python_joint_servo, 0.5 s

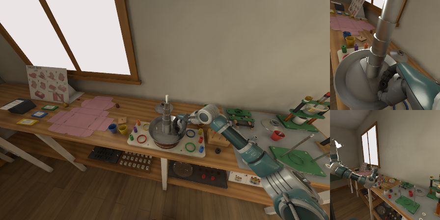R joints 54 30 -56 96 66 -64 19, 550 41 100, -19 25 -95, 78 63 1, 30, tips 15 24 124, 24 69 125, 7 69 125, -10 40 66, -22 39 59. Torso joints 677. Base. Camera 136 17 607, 73 18 -66, 23 -97 0
arm.servo_j([0.940, 0.522, -0.981, 1.683, 1.146, -1.126, 0.338])
arm.gripper.move(0.030)
arm.move_thumb(0.015, 0.024, 0.124)
arm.move_index(0.024, 0.069, 0.125)
arm.move_middle(0.007, 0.069, 0.125)
arm.move_ring(-0.010, 0.040, 0.066)
arm.move_little(-0.022, 0.039, 0.059)
torso.move(0.677)
base.move(0.000, 0.000, 0.000)

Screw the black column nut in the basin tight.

arm.gripper.move(0.007)
arm.move_thumb(0.015, 0.034, 0.124)
arm.move_index(0.023, 0.061, 0.125)
arm.move_middle(0.006, 0.062, 0.125)
base.move(0.000, 0.000, 0.001)
